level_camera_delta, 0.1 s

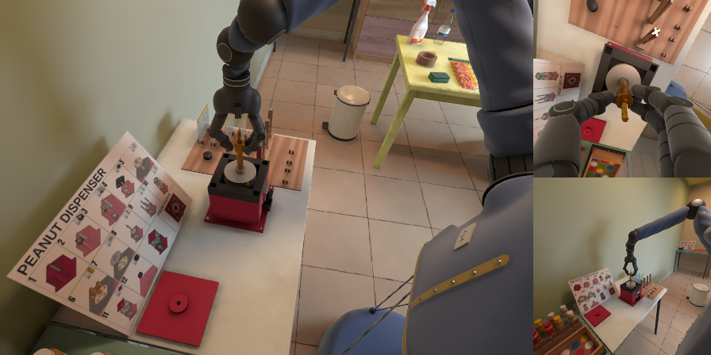R -48 529 597, 0 100 0, 100 0 9, 26, tips 0 -25 176, 15 24 178, -15 23 178. Base. Camera 788, 4 74 67, 100 -5 0

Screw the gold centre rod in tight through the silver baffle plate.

R500499499500448500500t500500500i500500500m500500500 B500500500
